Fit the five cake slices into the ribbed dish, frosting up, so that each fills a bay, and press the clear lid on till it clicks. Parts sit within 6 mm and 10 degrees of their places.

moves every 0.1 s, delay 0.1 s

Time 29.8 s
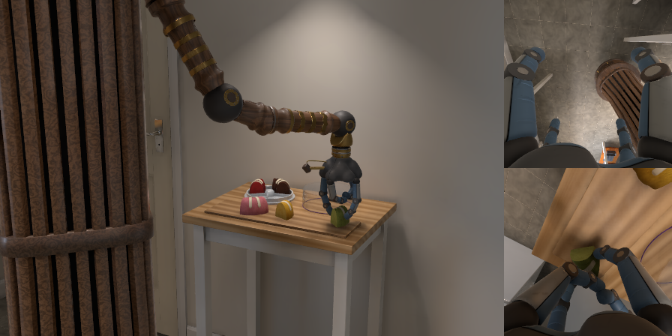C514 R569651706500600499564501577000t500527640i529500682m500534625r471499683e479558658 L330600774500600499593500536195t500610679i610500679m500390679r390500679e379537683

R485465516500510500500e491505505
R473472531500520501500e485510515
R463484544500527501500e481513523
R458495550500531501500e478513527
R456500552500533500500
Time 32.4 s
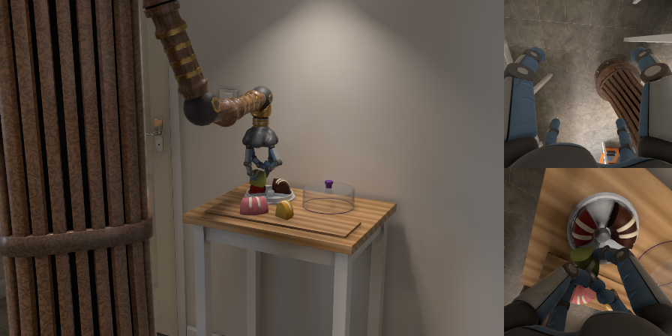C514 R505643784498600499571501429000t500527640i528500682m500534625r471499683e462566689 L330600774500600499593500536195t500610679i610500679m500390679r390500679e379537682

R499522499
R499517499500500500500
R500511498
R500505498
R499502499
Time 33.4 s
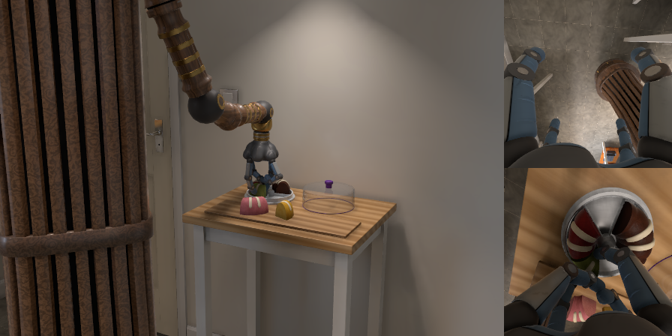C514 R506655784498600498572501430000t500527640i530500682m500534625r468500682e465565691 L330600774500600499593500536195t500610679i610500679m500390679r390500679e379537682

Ri508500499r492500499
Ri507500499r494500499
Rt500508483
Ri507500499
Ri508500499
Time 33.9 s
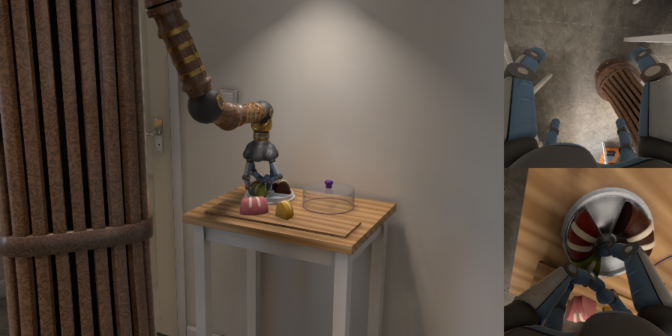C514 R505655784497600498572501430000t500527640i539500680m500534625r459500681e465565691 L330600774500600499593500536195t500610679i610500679m500390679r390500679e379537682

Rt500508482i509500500
Ri506501501
Ri499500502
Ri493500502
Ri492500502
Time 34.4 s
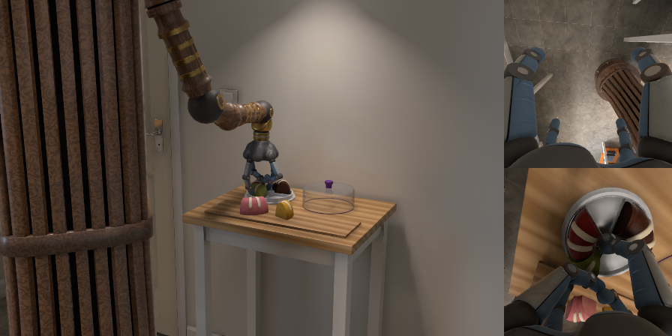C514 R506655784498600499572501430000t500527640i546500680m500535625r458500681e465565691 L330600774500600499593500536195t500610679i610500679m500390679r390500679e379537682

R499496498i491500501
R499488498i491500499e499501502
R499477494500497500500t500507483i498500498r500500499
R496466484500490500500i504500498
R495467472500483500500t500508482i507500499r499500499
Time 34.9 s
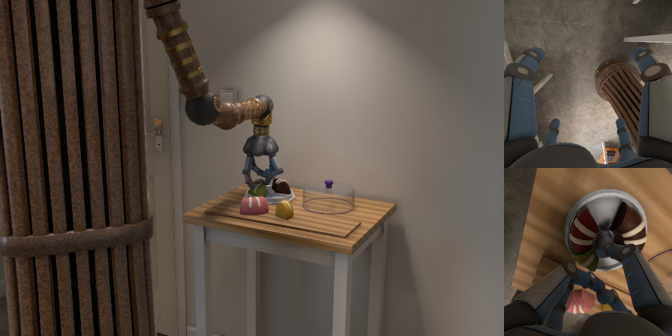C514 R506648782498600499574501433000t500527640i535500680m500534625r459500680e463566690 L330600774500600499593500536195t500610679i610500679m500390679r390500679e379537682

R494482464500478500500
R493495460500476500500
R493499460500475500500
R493500462500475500500
R493500464500476499500t500508484e446502512
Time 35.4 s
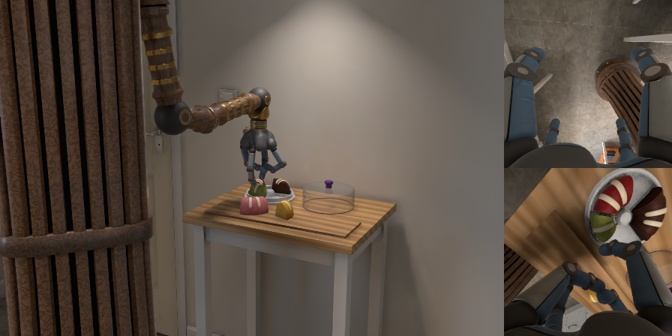C514 R503641763498600500595502469000t500527640i542500679m500535625r458500679e441572682 L330600774500600499593500536195t500610679i610500679m500390679r390500679e379537682

R493500463499476499500t500508483i501500499e452499512
R493502460499474499500t500507482e458498509
R495504459499475499500t500507482
R495508469498481499500
R497510481498489499500e485496508
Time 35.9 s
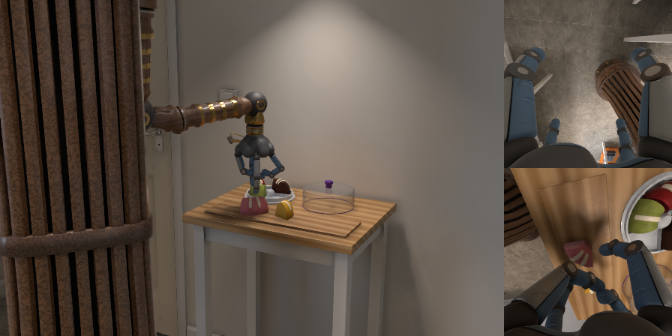C514 R500642743499600501599501514000t500527640i542500679m500535625r458500679e413571688 L330600774500600499593500536195t500610679i610500679m500390679r390500679e379537682

R498508490499494499500e491497510
Rt500508484e496498506
R499501499t500508483
Rt500508482
R499499498
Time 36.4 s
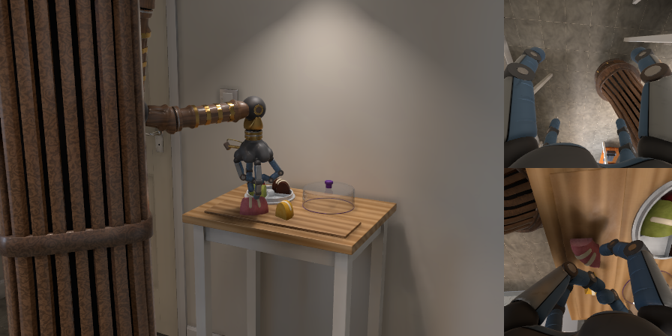C514 R500645740500600500598500522000t500527640i543500679m500534625r458500679e408570691 L330600774500600499593500536195t500610679i610500679m500390679r390500679e379537682

hold
R499501498
R499508498e500500505
R499514498500501501500t500508484e500499507
R499518498t500508483e500499507
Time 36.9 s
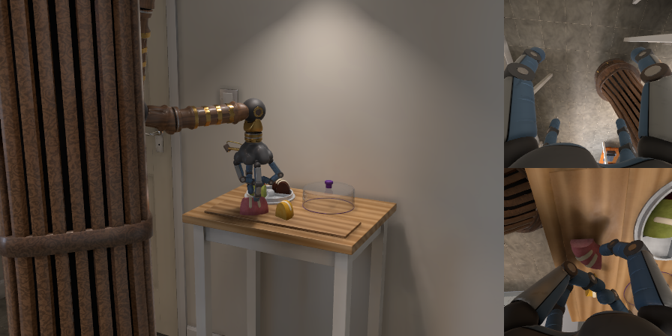C514 R500648740500600500598500522000t500527640i543500679m500535625r458500679e407570692 L330600774500600500593500536195t500610679i610500679m500390679r390500679e379537682

R499519498t500508482
R499513499
R500506498
Rt500507482
hold
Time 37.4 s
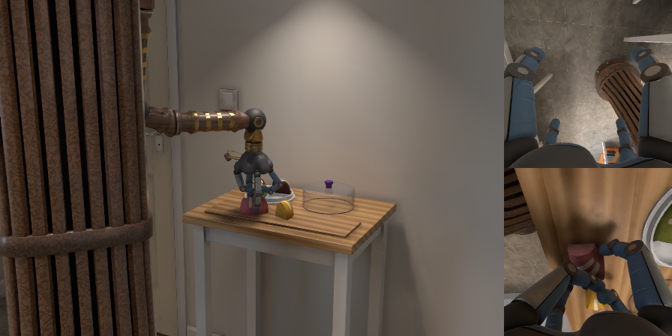C514 R500655739499600500598501521000t500527640i543500679m500535625r458500679e408569694 L330600774500600499593500536195t500610679i610500679m500390679r390500679e379537682

Rt500508484
Rt500508483
Rt500508482i492500501r508500501
hold
Ri492500501r508500501
